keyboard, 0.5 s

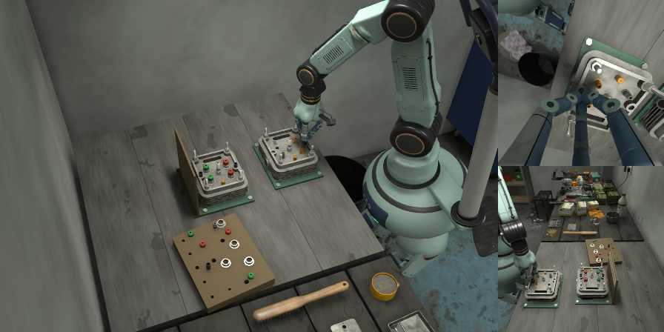R 189 1178 1249, 0 100 0, -98 0 -20, 0, tips 0 -7 148, 7 4 148, -7 5 148. Base. Camera 1287, 0 73 69, 100 -1 0

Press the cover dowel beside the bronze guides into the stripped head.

> f17 thumb 0 10 -6 index -13 -7 -8 middle 13 -8 -7
